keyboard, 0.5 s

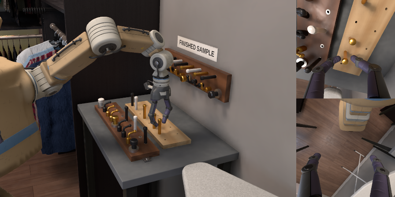R -361 318 514, 0 100 0, 59 0 81, 126, tips 0 -74 146, 0 74 147. L 51 495 1032, 0 100 0, 72 0 69, 25, tips 0 21 146, 0 -20 147. Base. Camera 1423, 0 36 93, 100 -1 0

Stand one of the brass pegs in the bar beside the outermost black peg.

L> x11 thumb 0 -5 0 index 0 5 -1
